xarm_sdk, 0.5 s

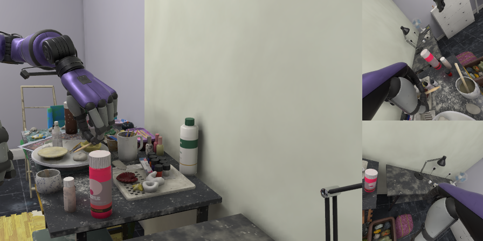R 662 25 269, 0 0 -100, 100 0 0, 168, tips 26 -18 216, 37 182 218, 7 183 219, -22 184 213, -49 181 180. L 615 564 133, 12 9 -99, -90 42 -7, 0, tips 29 -69 195, 31 -96 198, 12 -78 113, -18 -74 101, -38 -72 91. Camera 1278 -495 551, -31 91 -27, 94 33 3
right.set_servo_cartesian([661.9, 24.7, 268.8, -179.8, -0.1, 90.1])
right.set_gripper_position(850)
right.move_thumb(26.2, -18.5, 216.2)
right.move_index(36.9, 182.3, 218.3)
right.move_middle(6.9, 183.1, 219.3)
right.move_ring(-21.9, 183.8, 212.8)
right.move_little(-49.1, 180.7, 180.0)
left.set_servo_cartesian([615.0, 564.5, 132.6, -175.9, 7.6, -114.5])
left.set_gripper_position(0)
left.move_thumb(28.5, -68.8, 195.4)
left.move_index(31.5, -95.5, 197.9)
left.move_middle(11.6, -77.9, 112.5)
left.move_ring(-17.7, -73.5, 100.6)
left.move_little(-38.1, -72.4, 91.1)

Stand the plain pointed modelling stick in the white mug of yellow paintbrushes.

right.set_servo_cartesian([662.1, 24.3, 268.8, -180.0, -0.2, 90.1])
left.set_servo_cartesian([622.9, 621.8, 157.8, -171.5, 28.0, -118.1])
left.move_thumb(29.2, -72.0, 193.9)
left.move_index(31.5, -93.1, 196.3)
left.move_middle(11.5, -78.1, 113.2)
left.move_ring(-18.1, -74.0, 100.4)
left.move_little(-37.3, -72.4, 91.0)
